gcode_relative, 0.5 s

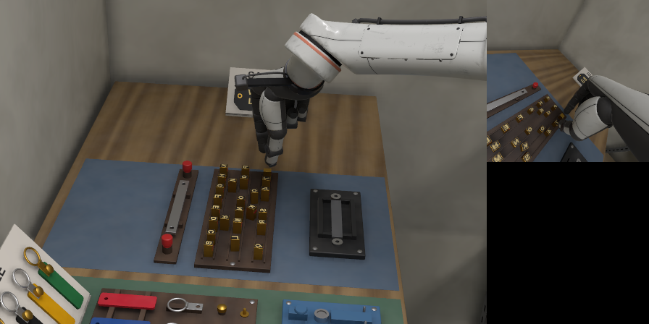R 618 -198 93, 5 -4 -100, 63 -77 6, 6, tips 21 46 177, 22 86 178, 9 62 106, -14 57 94, -31 56 84. Base. Camera 170 947 799, 34 -79 -51, -91 -41 3

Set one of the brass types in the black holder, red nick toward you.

G91 G1 X39.2 Y25.7 Z-30.7 A1.1 B1.0 C-19.7 S6.2
